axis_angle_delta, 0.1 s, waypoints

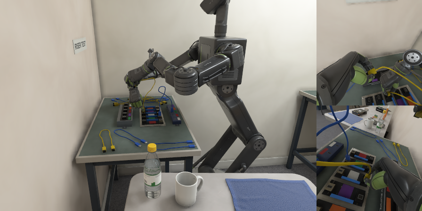R 460 -84 53, -34 0 -94, 9 100 -3, 0, tips 17 36 124, 16 57 125, 7 45 63, -10 43 57, -22 41 52. L 507 1 243, 9 -55 -83, -100 -8 -5, 12, tips 15 -32 124, 24 -59 125, 6 -59 125, -11 -43 56, -22 -42 51. Base. Camera 500 1186 553, -10 -93 -35, -99 11 -1

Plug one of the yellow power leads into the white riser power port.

right position: -0.1 -0.3 -0.8; rotation: -0.99 0.14 0.00 0.2; gripper: 0.0; thumb: 0.2 2.5 -1.1; index: 0.5 -2.6 -1.3; middle: 0.0 0.0 0.0; ring: 0.0 0.0 -0.1; little: 0.0 0.0 0.0
left position: 0.0 0.0 -0.1; rotation: 0.86 -0.49 0.13 0.7; gripper: 0.0; thumb: 0.1 -1.2 -0.4; index: -0.1 0.6 -0.2; middle: -0.1 0.6 -0.3; ring: 0.0 0.0 0.0; little: 0.1 0.1 0.1
base: 0.0 0.0 0.0
